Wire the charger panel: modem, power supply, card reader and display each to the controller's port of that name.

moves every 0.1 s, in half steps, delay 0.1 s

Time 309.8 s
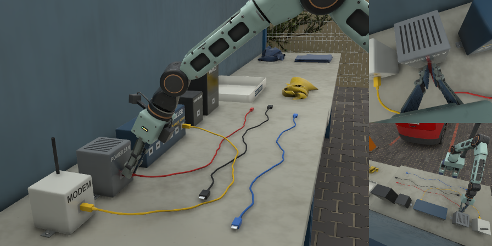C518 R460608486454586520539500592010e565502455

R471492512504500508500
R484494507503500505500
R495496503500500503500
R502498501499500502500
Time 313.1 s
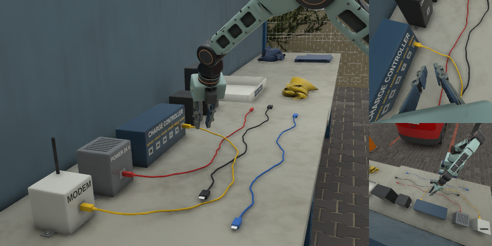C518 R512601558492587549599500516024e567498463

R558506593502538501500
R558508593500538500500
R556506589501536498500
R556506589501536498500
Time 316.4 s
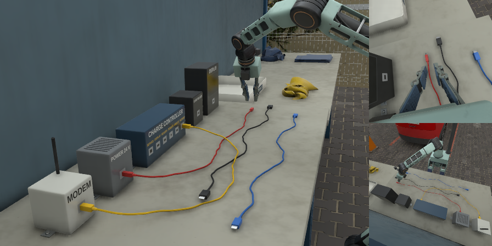C518 R565603646518587546593500463024e588515540

B498481500
B498485500
B498489500
B499493500
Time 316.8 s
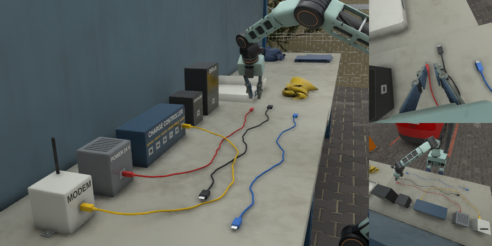C518 R570603656518587546593500463024e592515547

hold
hold
hold
hold
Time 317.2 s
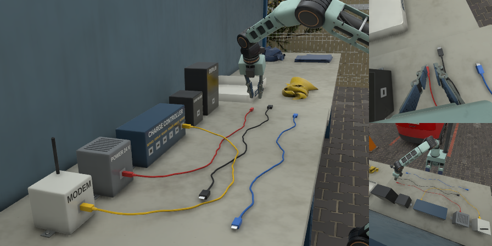C518 R571603657518587546593500463024e593515549

hold
R491514505500502500500
R482530509500504500500
R481546510500504500500
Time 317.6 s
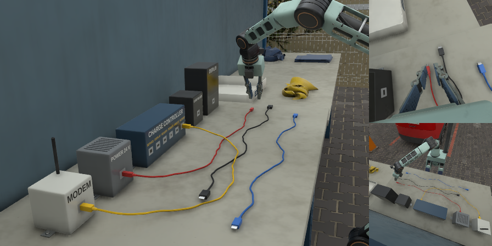C518 R570605658519587546592500462024e593517550

R482552509500504500500
R489546507
R497536503
R500526500
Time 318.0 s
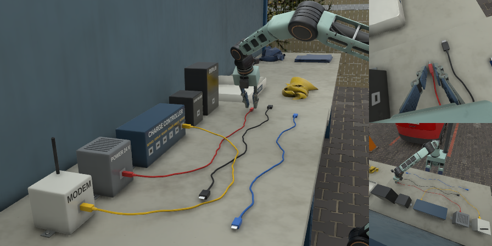C518 R567615659521587545591500459024e590525553

R498518499
R500510500
R501506498
hold
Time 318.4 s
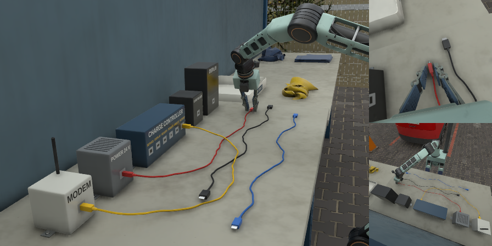C518 R566618659520587546592500460024e589527554

hold
R501506498498500499476
hold
R501506498
hold
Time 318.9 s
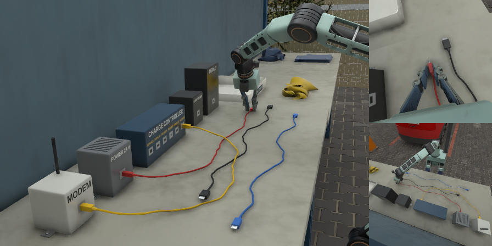C518 R566618659520587546592500460013e589527554

hold
hold
R501492498500498500500
R500470494500496500500
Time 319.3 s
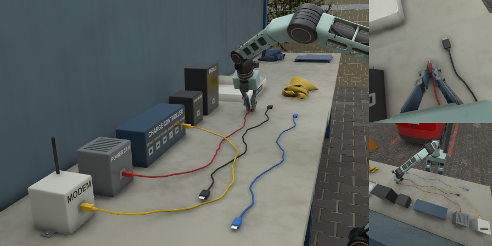C518 R566618659520587546592500460011e589527554

R490444487500488500500
R481430473498478499500
R471436457498470499500
R462450442500466500500
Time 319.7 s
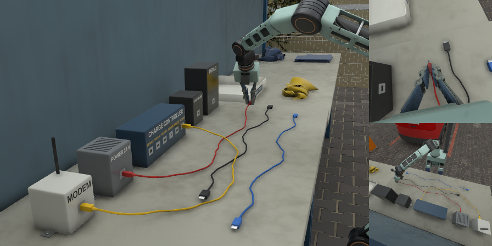C518 R564608656515587547595500469010e592518550

R454470433500464500500
R453486429500464500500
R451498425500464500500
R449500424498466499500
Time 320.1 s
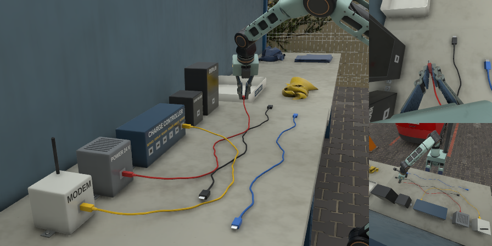C518 R555600642502587550600500495010e597506539

R448502425498466499500
R451502425497464500500
R452500426499464502500
R451500425499464502500
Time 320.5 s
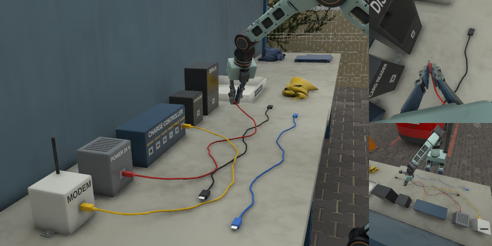C518 R544601625489587548597500522010e601500531

R451500425500466500500
R451500425500466500500
R449500424499464502500
R452502426497464500500
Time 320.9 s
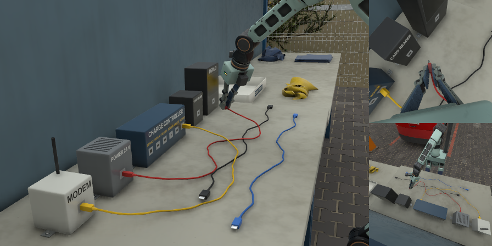C518 R535601611478587545590500545010e605495527

R451500425497464500500
R451500425500464500500
R451500425500464500500
R451500425499464502500
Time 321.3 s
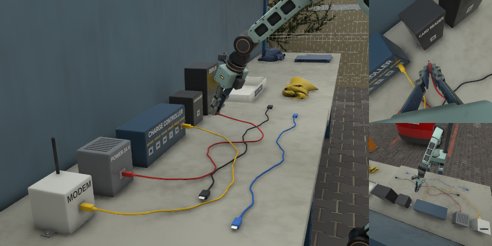C518 R523601592465587536572500570010e608492527

R452500426499466502500
R452502426499464502500
R457502433499468502500
R469500450499474502500
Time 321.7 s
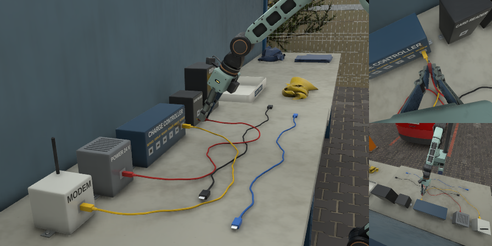C518 R513601577458587526553500585010e609492529

R480500468500482500500
R492500488
hold
hold
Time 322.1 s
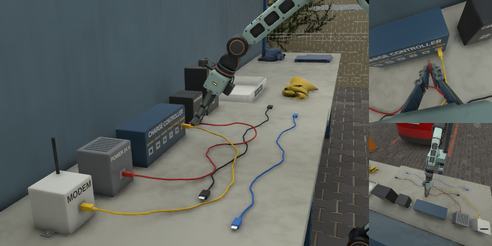C518 R507601568454587519538500593010e608492530

hold
R490504487
R476506472
R468508463
R467510462
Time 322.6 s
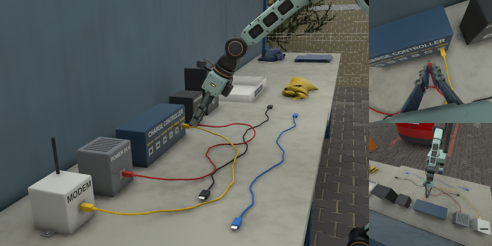C518 R504602565454587519538500592010e607493529

R466516469
R466520479
R472522492
R478522498
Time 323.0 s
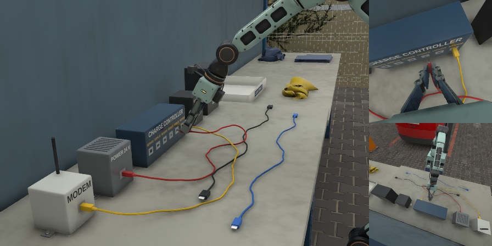C518 R497605558454587519538500592010e601499524

R482514503
R484504507
R486498507
R486498507
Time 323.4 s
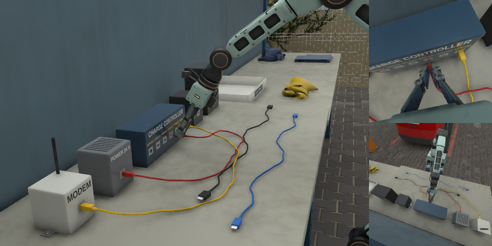C518 R493608558454587519538500592010e598503525

R485498508500502503500
R482496509
R480496512502500504500
R476494513502500507500
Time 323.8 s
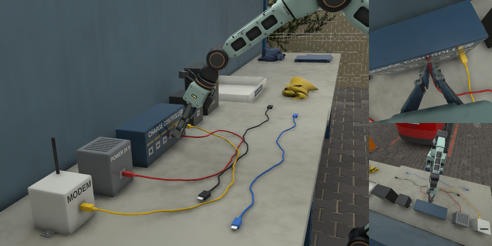C518 R491608559454587519539501592010e596505526

R473494514504500508500
R472492515504500508500
R470492514
hold
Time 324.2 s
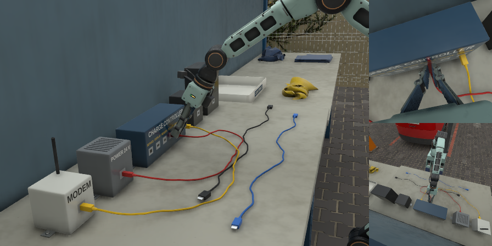C518 R490608559454587519538500592010e595506526

R482494509502500507500
R493496505502500504500
R500496503502500501500
R504498501
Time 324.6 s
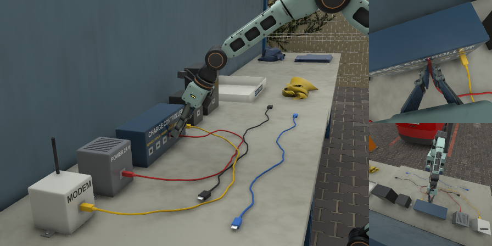C518 R490608559454587519538500592010e596505526

R504498501500502500500
hold
hold
R502498501500500500518
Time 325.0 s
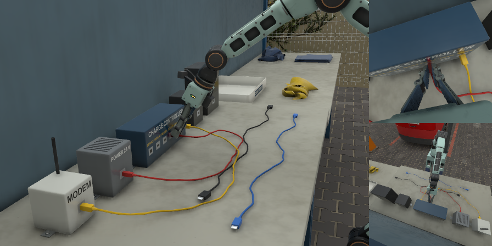C518 R490608559454587519538500592010e596505526

R499498502
hold
hold
R501500498
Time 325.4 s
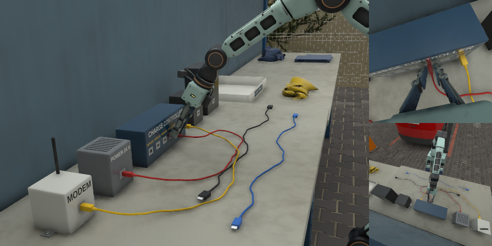C518 R490608560454587519538501592029e596505526

R504494498
R512476495
R524456487500498500500e527464483
R534448466500490500500e541452482
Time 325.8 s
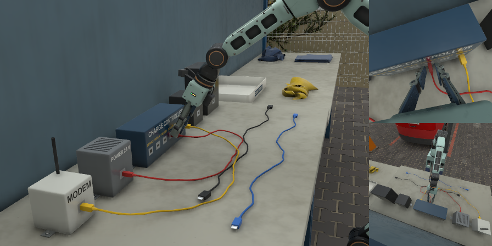C518 R490607559454587519538500592029e598503525

R538454443500482500500
R532474425501474498500
R524492413501466498500
R519504409498464499500
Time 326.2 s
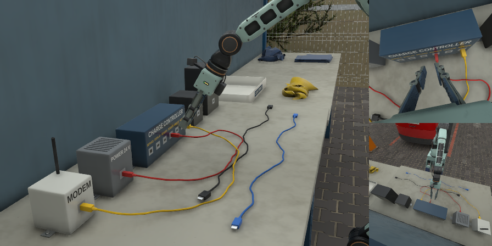C518 R498597550451586514529501596029e607493523

R517504408498464499500
R519504409498464499500
R519506406500464500500
R520506407499464502500
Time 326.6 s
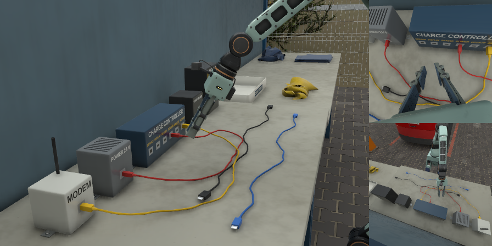C518 R503597527450587499499500600029e611489524

R520504407497464500500
R521504410498464499500
R519506409498464499500
R520506407498464499500
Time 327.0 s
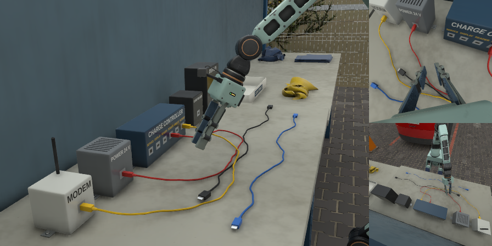C518 R507598507452586486472500596029e612488526

R519504409500464500500
R520504407500462500500
R522504409498464499500
R519504409497464500500
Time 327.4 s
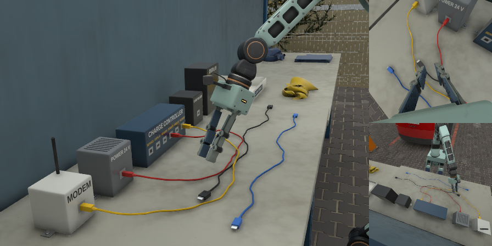C518 R512600486458587474446499584029e610490526

R519504409499464502500
R521506410500464500500
R521506410498464499500
R521504410497464500500
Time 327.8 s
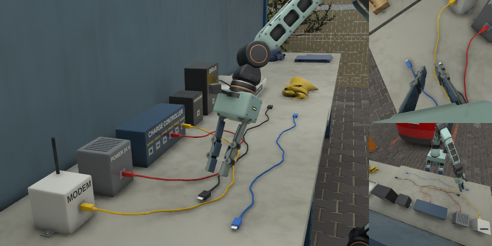C518 R516600469465587464428500569029e606494525

R520504415499466502500
R517504430500472500500
R511504449500480500500
R506500474
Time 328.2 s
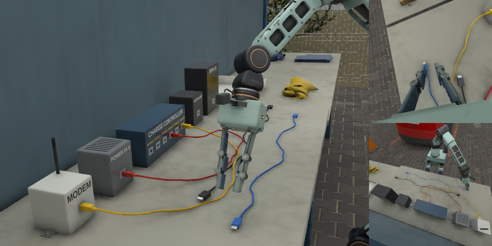C518 R520602450476587456412500548029e601500521

hold
hold
hold
R505516497498498499500
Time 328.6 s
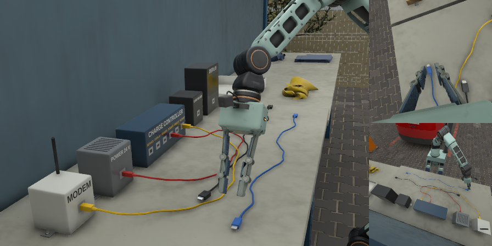C518 R521602445479587455409500542029e600501520

R511534493
R512550492500498500500
R509556492
R507550495
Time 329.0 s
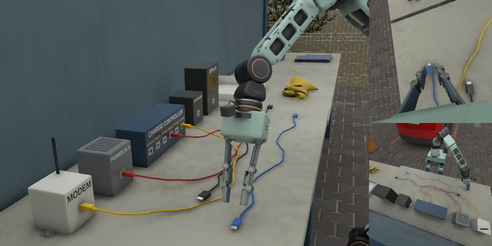C518 R523608444480586454409500541029e598503520

R503538500
R500524500
R500520500
R500510500
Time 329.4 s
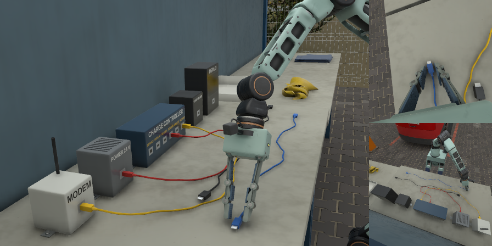C518 R524617443480586454409500541029e595507520

hold
hold
R500502500500500500471
hold
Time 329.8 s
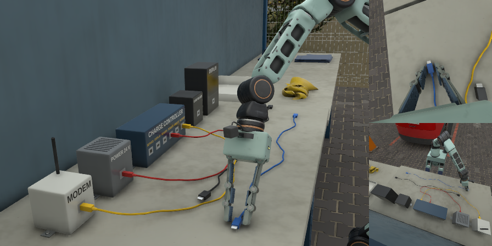C518 R524618443479586454409500541029e594508519

hold
hold
hold
hold
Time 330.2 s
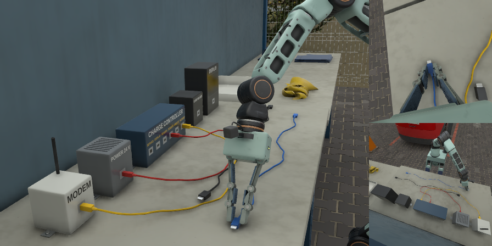C518 R524618443479586454409500541016e594508519

R500498500
R497478503
R495456506500506500500
R487440512500516500500
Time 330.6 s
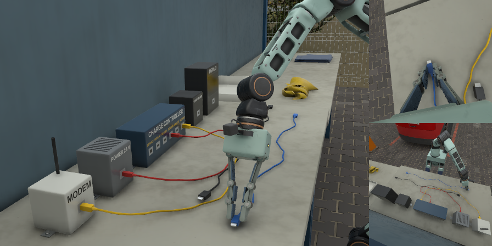C518 R523615443479586454409500541015e595507520

R479440519500526500500
R469446531501532498500
R461456540501534498500
R454472545500534500500
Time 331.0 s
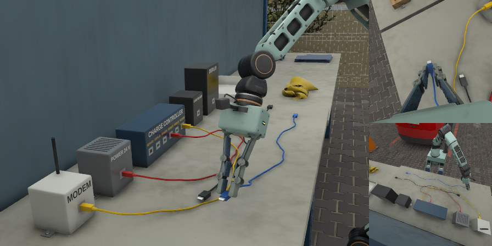C518 R518603449471587459419500559015e602499518

R448484550500536500500
R448494553500536500500
R451500555502536501500
R455502559502536501500
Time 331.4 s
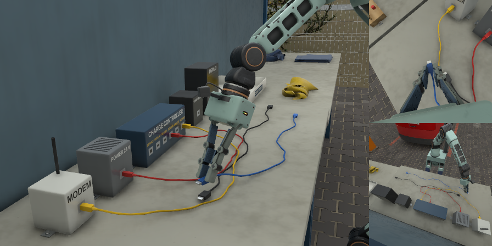C518 R507599460461587468438501578015e604497515

R460502563502534501500
R463500566502534501500
R467502567500536500500
R470502566500536500500
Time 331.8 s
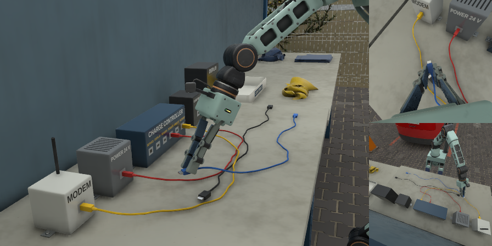C518 R499600472455586478457500590015e604498511

R473502569502534501500
R476502572502536501500
R479502571500536500500
R482502571501534498500
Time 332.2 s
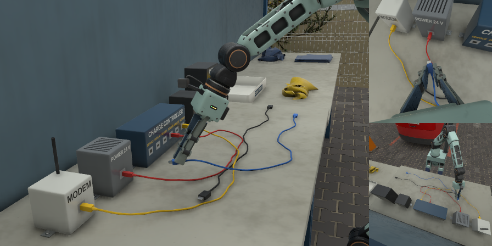C518 R493600489450586493487501599015e604499508

R484502572503534500500
R485502574502536501500
R489502572502536501500
R491502573500534500500
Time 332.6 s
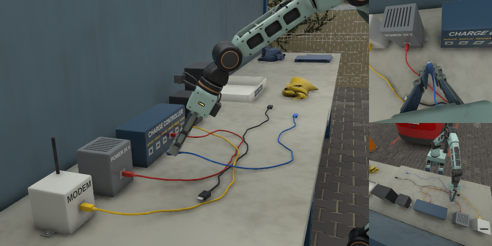C518 R489600506450586506514501599015e602501505

R492500572500534500500
R493502562501528498500
R495502546503518500500
R499502526502510501500
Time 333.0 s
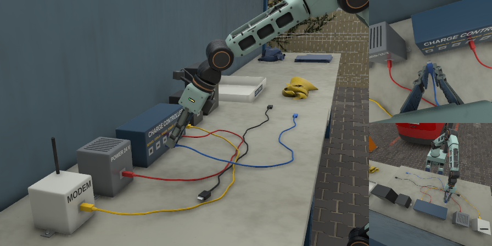C518 R487601520453587517536500593015e600504503

hold
hold
hold
R504502517
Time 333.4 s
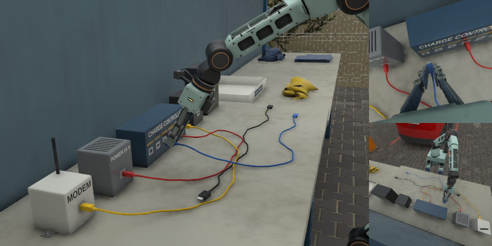C518 R487601522453586519538500592015e600505503

R510504537
R513504553
R514504558498500499500
R514506558
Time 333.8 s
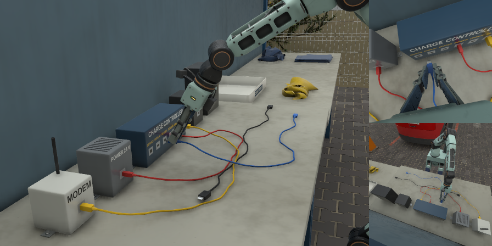C518 R489602529453586519538500592015e600503507

R512508557
R506514552
R497518544
R490522531
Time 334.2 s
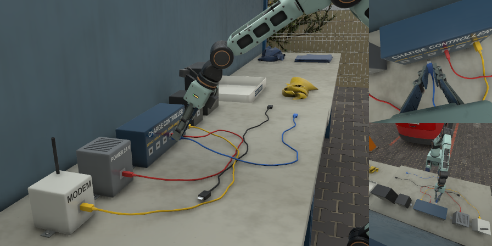C518 R491604542454587519538501592015e600502514

R487522518
R492512506
R497504500
hold
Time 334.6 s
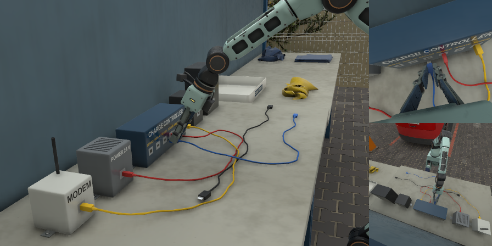C518 R489608546454587519538500592015e597505518

hold
R492500504
R484500507
R479500509
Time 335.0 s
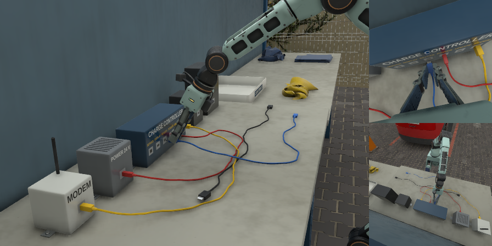C518 R488608546454587519538500592015e596505518

R481498507502500501500
R479496509502500504500
R473496511502500507500
R468494513502500510500
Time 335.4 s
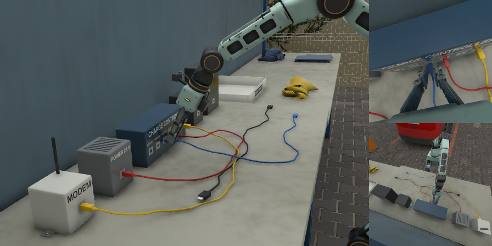C518 R486608547455587519539500592015e594508519

R464492514504500511500
R468492513
R471492512
R484494507502500507500
